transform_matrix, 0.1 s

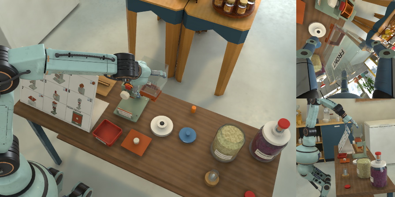R 465 -314 346, 58 -3 -81, 81 -4 58, 129, tips 0 -80 147, 56 32 147, -66 32 145. Base. Camera -179 -622 1203, 53 24 -82, 44 -90 2
matrix: 0.049 0.812 0.582 0.465 0.999 -0.036 -0.033 -0.314 -0.006 0.583 -0.813 0.346; gripper: 0.129; thumb: 0.000 -0.080 0.147; index: 0.056 0.032 0.147; middle: -0.066 0.032 0.145
base: 0.000 0.000 0.000

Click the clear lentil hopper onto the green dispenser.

matrix: 0.022 0.808 0.588 0.482 1.000 -0.012 -0.022 -0.277 -0.011 0.588 -0.808 0.361; gripper: 0.115; thumb: 0.000 -0.081 0.147; index: 0.040 0.030 0.148; middle: -0.052 0.030 0.147
